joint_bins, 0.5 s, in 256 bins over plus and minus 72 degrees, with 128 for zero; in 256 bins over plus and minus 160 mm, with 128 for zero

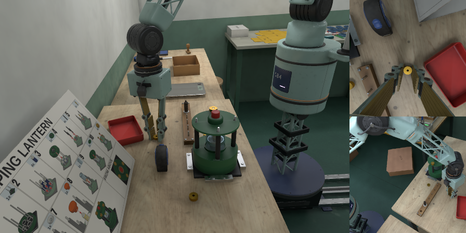R joints -16 55 85 0 40 -32, 889 247 24, 0 0 -100, 74 -67 0, 23. Torso joints 233. Base. Camera 1049 998 525, -26 -83 -49, -94 33 -6

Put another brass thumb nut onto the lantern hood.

128 120 128 128 135 94 30 128 128 128 128
